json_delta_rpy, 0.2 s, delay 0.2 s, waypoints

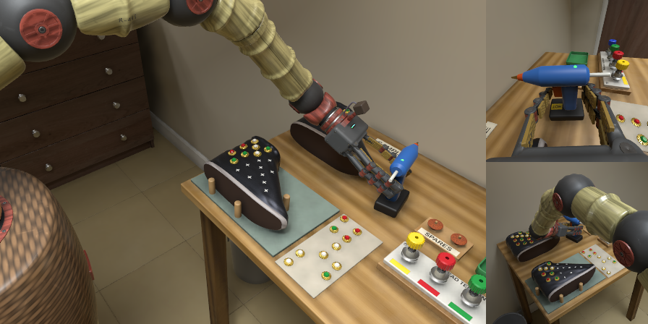R 867 -130 83, 38 -81 -46, -91 -42 0, 66. Camera 226 -577 694, 38 68 -63, 88 -48 0

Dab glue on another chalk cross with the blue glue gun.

{"arm": {"position": {"x": 0.9, "y": -2.0, "z": -1.0}, "rotation": {"roll": 0.0, "pitch": -0.1, "yaw": 0.1}, "grip": 0.33}}
